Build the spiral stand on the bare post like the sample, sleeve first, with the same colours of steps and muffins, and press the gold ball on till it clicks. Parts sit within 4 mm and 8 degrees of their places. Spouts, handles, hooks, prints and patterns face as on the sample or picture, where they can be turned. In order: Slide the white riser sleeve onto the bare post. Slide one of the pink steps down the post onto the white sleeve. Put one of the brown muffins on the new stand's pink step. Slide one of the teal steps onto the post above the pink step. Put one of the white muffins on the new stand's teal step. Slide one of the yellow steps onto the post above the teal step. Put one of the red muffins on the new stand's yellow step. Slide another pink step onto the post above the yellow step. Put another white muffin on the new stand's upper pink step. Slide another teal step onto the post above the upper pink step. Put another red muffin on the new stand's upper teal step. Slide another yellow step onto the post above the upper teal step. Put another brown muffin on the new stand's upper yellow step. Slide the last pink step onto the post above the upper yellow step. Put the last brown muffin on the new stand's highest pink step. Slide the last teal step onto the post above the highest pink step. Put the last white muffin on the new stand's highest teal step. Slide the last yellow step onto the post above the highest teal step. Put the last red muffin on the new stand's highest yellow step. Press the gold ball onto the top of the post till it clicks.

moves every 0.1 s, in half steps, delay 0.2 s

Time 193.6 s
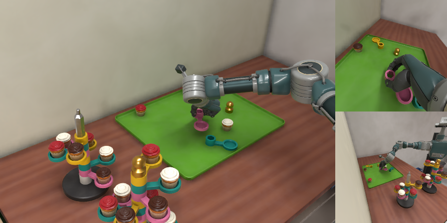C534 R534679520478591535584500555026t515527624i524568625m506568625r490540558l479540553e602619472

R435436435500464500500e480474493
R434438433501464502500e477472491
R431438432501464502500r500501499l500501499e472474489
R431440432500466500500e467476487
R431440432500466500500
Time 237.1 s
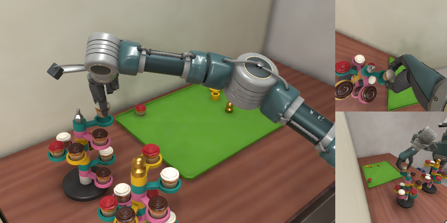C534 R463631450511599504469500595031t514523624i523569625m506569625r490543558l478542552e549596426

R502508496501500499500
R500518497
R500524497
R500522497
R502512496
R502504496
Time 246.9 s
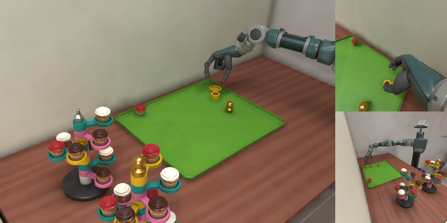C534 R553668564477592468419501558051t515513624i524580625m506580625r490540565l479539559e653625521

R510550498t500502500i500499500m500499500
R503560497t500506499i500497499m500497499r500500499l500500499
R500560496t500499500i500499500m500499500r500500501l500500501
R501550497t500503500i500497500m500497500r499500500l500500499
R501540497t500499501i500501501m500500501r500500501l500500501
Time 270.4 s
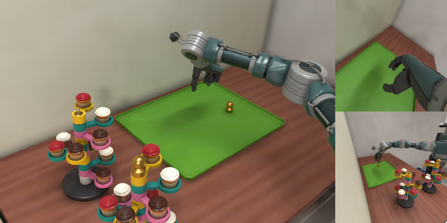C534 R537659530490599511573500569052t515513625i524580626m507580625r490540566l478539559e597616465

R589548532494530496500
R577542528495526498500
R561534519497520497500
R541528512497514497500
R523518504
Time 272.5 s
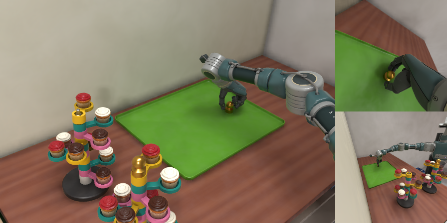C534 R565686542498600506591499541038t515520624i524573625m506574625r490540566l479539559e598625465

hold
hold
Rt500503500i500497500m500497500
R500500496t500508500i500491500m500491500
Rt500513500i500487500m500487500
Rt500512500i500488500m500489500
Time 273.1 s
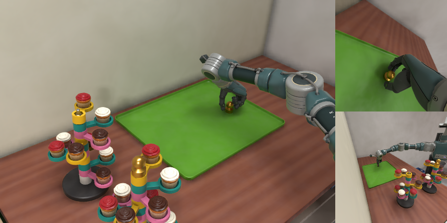C534 R565686542498600506591499541037t515521625i524573626m506572626r490540566l479539560e598625465

Rt500506499i499496499m500497499l500500499
R503498497t500507498m500498498r500500498l500500498
Rt500511497i499496499m500493497r500500497
R503496497i500494499l500501498
R503486497t500509498r500501498l500501498
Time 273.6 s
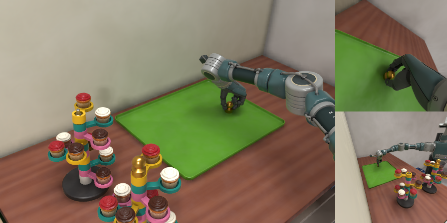C534 R565686542498600506591499541019t515530625i523563625m506564625r490540565l479539558e598625465

R497474493503498501500t501510498m500493498r500501498
R476464483503490501500t501511497m500493498l501500498
R452456471500482500500t501513496m500492497r500500498e495484498
R431450460500474500500t501514496i499494498l500500498e490478497
R420444454500470500500
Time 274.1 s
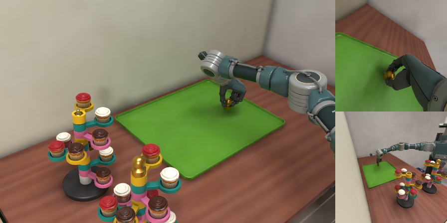C534 R561680540497600507588499547017t515530625i524561626m507563626r490541561l479540555e600623466

R417444451500466500500t502515496i498493498m499490496r499501498
R417444451500466500500t502517495l500501499
R416444449500466500500
R417444446500466500500t502519494i499491497m499489495r500501498l501501498
R416444442500464500500
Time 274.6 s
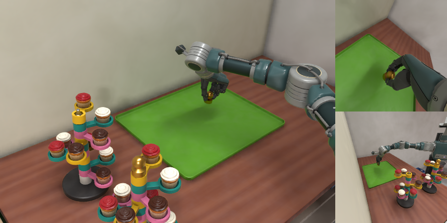C534 R539666528496600506571499570016t515531625i524561626m506563626r490542559l478541554e596618465

R419446441500464500500t502521493i498490497m499488495r500501498
R420448436500462500500
R423450433500462500500
R424452431499462503500r500500499l500500499e475478490
R425454428499462503500e472476489
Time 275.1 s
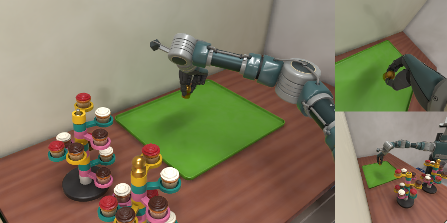C534 R520654514495600504548499588015t515531624i524561626m505562626r490543557l479541552e591615463

R428456425500462500500e472478487
R429456422500462500500
R431454421500462500500
R433454421500464500500
R433452421500466500500
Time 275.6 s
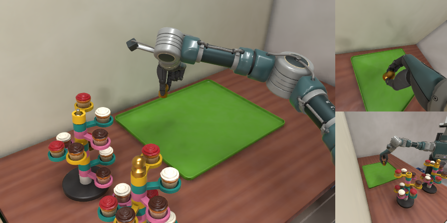C534 R499642494493600502513499599015t515531624i523561626m505562626r490543556l478541551e582608460

R431450421499466503500e457474476
R432450423501468502500e457468472
R434450423500470500500e451472467
R432450423500470500500e447476462
R430452424500472500500e447480458
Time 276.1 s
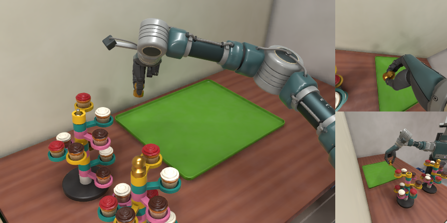C534 R483631477493600500487499599015t515531624i523561626m505562626r490543556l478541551e573603455

R429454422501472502500e443478453
R429458420500472500500e441478448
R427466421500474500500e441482441
R428474423501476502500
R434488429501482502500
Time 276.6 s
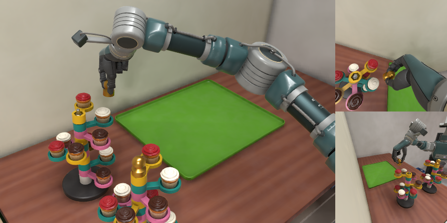C534 R465620457494600498462499593015t515531624i523561626m505562626r490543556l478541551e559597444

R445496440501486502500
R463506459500490500500
R480512476
R494510490
R500504494
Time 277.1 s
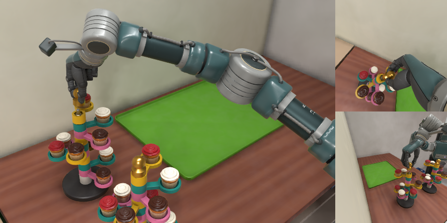C534 R450619442495600497450500587015t515531624i523561626m505562626r490543556l478541551e546595429

hold
hold
hold
R501500497504500499500
R500504496507500497500
R500508494510500494500
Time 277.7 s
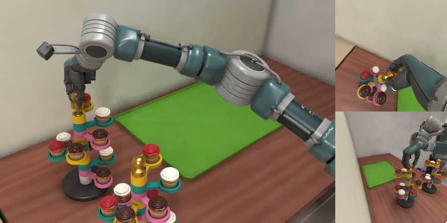C534 R450620442494600497450499587015t515531624i523561626m505562626r490543556l478541551e546596429

R502512493512500493500t501520493m500488494
R502516495509500495500
R503518497
R503514497
Rt502522493i499489496m500486494
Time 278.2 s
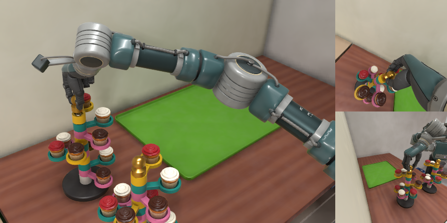C534 R449623442498600505450495586015t514531624i523561626m505562626r490543556l478541551e544596427

R503498497
R503498497
hold
hold
R503508497t503521493i498491497
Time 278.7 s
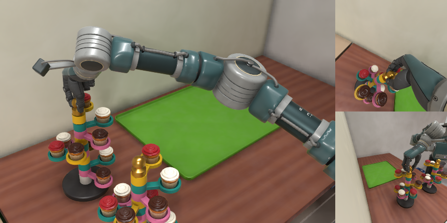C534 R449625442499600505450495586015t513532624i525560625m506562626r490543556l478541551e544597428

R503518497
R503524497
R501532497
R501540497e500512506
R500544496t504523492i497489496m500487495
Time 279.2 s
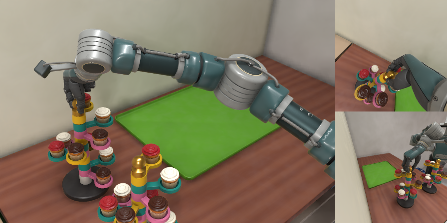C534 R450626442497600506450494586015t514532624i525560625m506563626r490543556l478541551e544598429

R499544498
R499542498
R497530499
R497518499
R499508498
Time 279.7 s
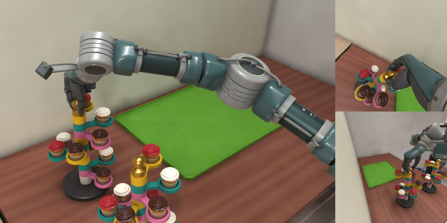C534 R450626442496600506450493586014t514533624i524561625m506564626r490543556l478541551e545598429

R499500498
R500496496
R500494496
R502492495
hold
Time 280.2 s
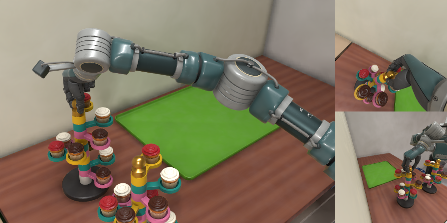C534 R449626442499600505450495586015t514532624i524560625m506563626r490543556l478541551e544597428

hold
R503494497t503518494i498492497m500490496
R503496497t501506498i499497499m500496498
Rt500499500i500501500m500501500
Rt500499500i500501500
Rt500498500i500502500m500502500
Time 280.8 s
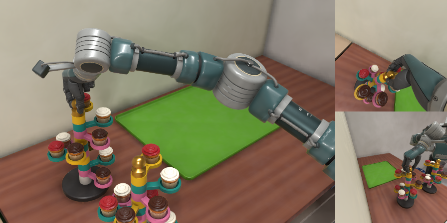C534 R449625442499600505450495586015t514532624i524561625m506563626r490543556l478541551e544597428

Rt500498500i500502500m500503500
Rt500495500i500505500m500506500r500499501l500499501
R503496497t501490500i500512499m500510499r500499504l501498503
R503490497i499511499l500498505
R503480497i499506500r500499507
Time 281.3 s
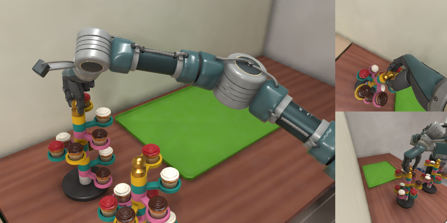C534 R449625442499600505450495586023t513528624i524565626m506567626r490542557l478541551e544597428

R501472497i500501500l500500502
R503470497r500499505l501500502
R508470499502496499500r500500502
R519470504502494499500l500500502
R535468508500488500500l500500502
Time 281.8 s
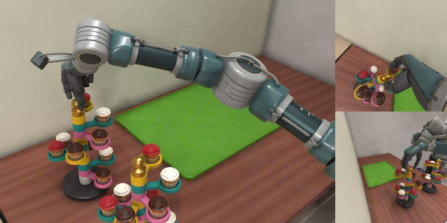C534 R449620442499600505450495586041t514519624i524575625m506575625r490540565l479539557e544594426

R550468509500482500500
R573474506500476500500e572494575
R593482503500472500500e589500586
R606488502500468500500e600512588
R608490502498468501500e598520578
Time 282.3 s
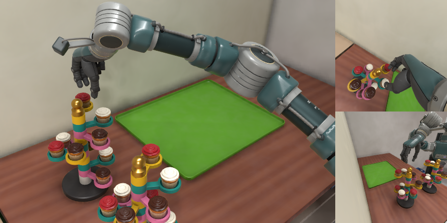C534 R459613444498600506439494579041t514519624i524575625m506575625r490540566l478539559e553592436

R597492501498472501500
R583492498499476498500
R561494498499482498500
R542496497499488498500
R523498498499494498500
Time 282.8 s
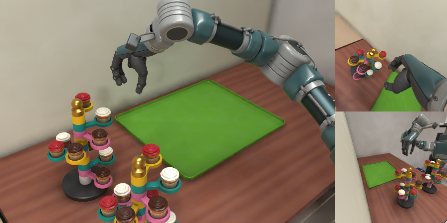C534 R485611445496600505421494561041t514519624i524575625m506575625r490540566l478539559e579597456

hold
hold
R503498497500500500500
hold
hold
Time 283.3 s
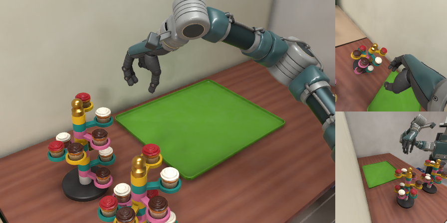C534 R489610445497600504418495557041t514519624i524575625m506575625r490540566l478539559e581598457

hold
R501500497
hold
hold
hold
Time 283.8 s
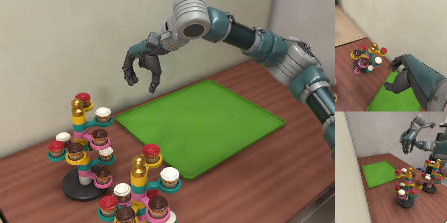C534 R489610445497600504418495557041t514519624i524575625m506575625r490540566l478539559e581598457

hold
hold
hold
hold
hold
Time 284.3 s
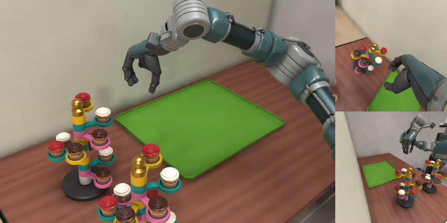C534 R489611445497600504418495557041t514519624i524575625m506575625r490540566l478539559e581598457

done
